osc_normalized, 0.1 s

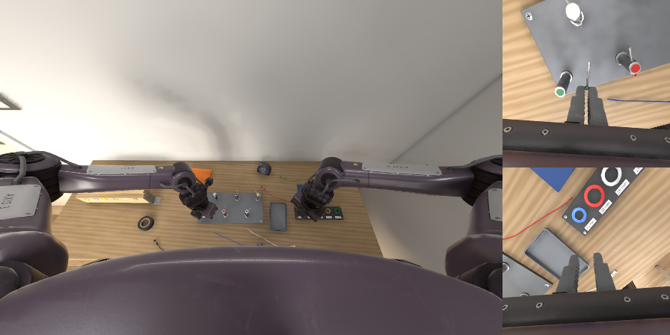R 333 -202 114, 0 0 -100, -71 -71 0, 19. L 342 188 75, 0 0 -100, -41 -91 1, 4. Base. Head 0 57. Camera 126 -1 785, 54 0 -84, 0 -100 0

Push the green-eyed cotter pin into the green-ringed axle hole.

[0.000, 0.000, 0.000, 0.000, 0.000, 0.000, 0.65, -0.076, 0.097, 0.036, 0.000, 0.000, 0.000, 1.00, 0.000, 0.000, 0.000, 0.000, 0.000]
